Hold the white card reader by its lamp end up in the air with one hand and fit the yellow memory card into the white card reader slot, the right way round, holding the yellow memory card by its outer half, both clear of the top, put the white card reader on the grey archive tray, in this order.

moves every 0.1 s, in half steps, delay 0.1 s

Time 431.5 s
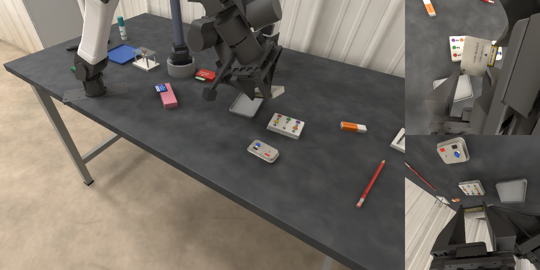C544 R542578376569572507441550563042 L539588382547573450427500432049

R501500488494502498500 L501500498501502498500
R491506474491506504500 L511502505504498495500
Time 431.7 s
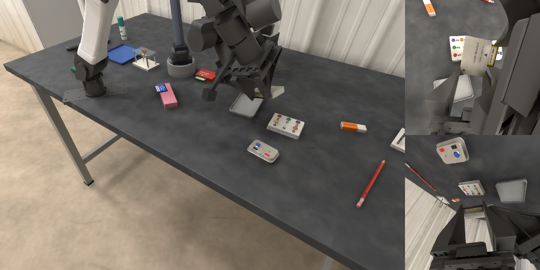C544 R541579376569572507442550564042 L539588383548572450427501432049

R485508471490508507500 L516502511504496493500
R486510475490508507500 L513500512
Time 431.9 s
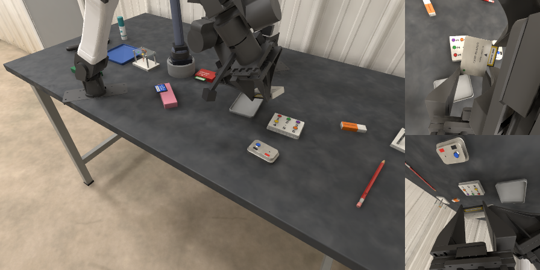C544 R541579375569573506442550564042 L540588383548572451427502431049

R495504482491504504500 L509498507502498499500
R505498491492502498500 L502498501500500500500
